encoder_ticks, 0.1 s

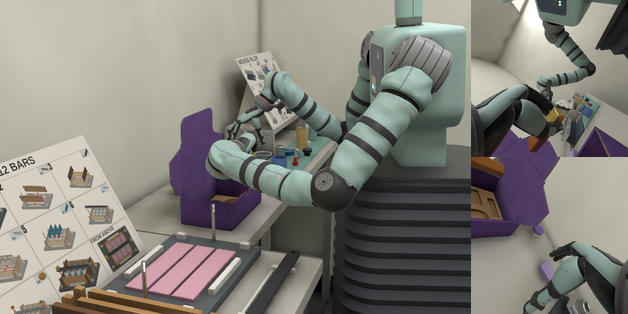R joints 11 22 4 126 63 -115 44, 426 -272 933, 0 0 -100, 99 15 0, 81, tips 13 -10 103, 18 89 104, 3 90 105. L joints 34 23 -33 86 141 -76 -72, 403 -33 958, -4 -79 -62, 32 57 -75, 16, tips 13 -23 104, 18 -52 105, 3 -52 105. Torso joints 297. Base. Camera 322 1371 1335, 8 -96 -26, -100 -8 -1
2178,2302,2089,3484,2760,735,2554,81,13,-10,103,18,89,104,3,90,105,2437,2314,1669,3024,3658,1178,1223,16,13,-23,104,18,-52,105,3,-52,105,297,0,0,2048

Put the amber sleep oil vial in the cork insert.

2171,2296,2101,3489,2761,729,2553,81,13,-10,103,18,89,104,3,90,105,2446,2306,1665,3013,3660,1171,1222,2,13,-44,97,17,-40,101,4,-42,101,297,0,-1,2056
